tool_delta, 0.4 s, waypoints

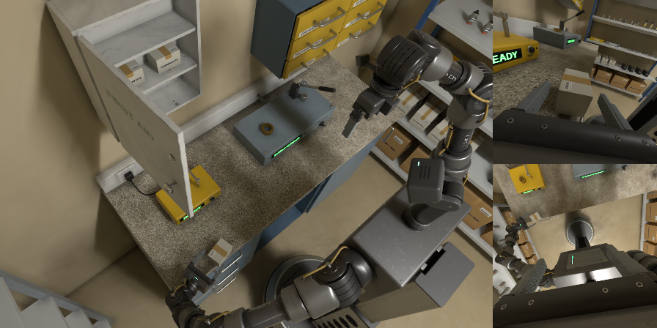R 354 678 529, 0 100 0, 76 0 65, 110. L -15 1390 349, 57 19 80, 81 0 -58, 88. Camera 1445, 7 87 50, 100 -9 0

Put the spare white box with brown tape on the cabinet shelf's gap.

R500500500 L497500539500500500500
